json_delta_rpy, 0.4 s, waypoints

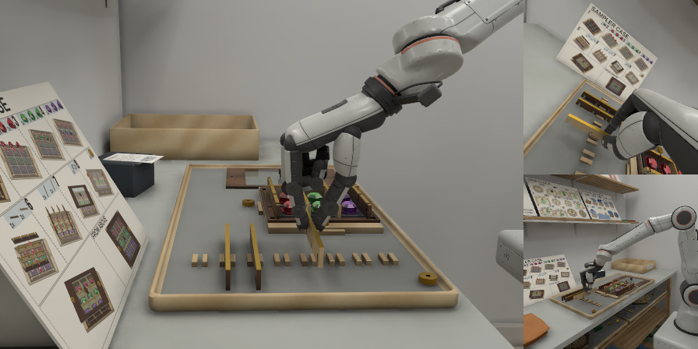R 632 180 80, 9 0 -100, 99 -11 9, 0, tips 21 54 176, 23 76 178, 9 62 93, -14 57 83, -30 58 75. Base. Camera 765 954 332, -7 -97 -23, -100 7 2

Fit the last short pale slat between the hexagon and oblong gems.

{"arm": {"position": {"x": -16.5, "y": -55.5, "z": 41.1}, "rotation": {"roll": 0.1, "pitch": 0.0, "yaw": -23.2}, "thumb": {"thumb_x": 1.4, "thumb_y": 13.9, "thumb_z": -4.7}, "index": {"index_x": 2.3, "index_y": -14.5, "index_z": -6.2}, "middle": {"middle_x": 0.0, "middle_y": 0.5, "middle_z": -2.9}, "ring": {"ring_x": -0.5, "ring_y": 0.6, "ring_z": -1.5}, "little": {"little_x": 0.1, "little_y": 0.8, "little_z": -2.0}}, "base": {"forward": 0.1, "left": 0.2, "turn_left": -0.1}}
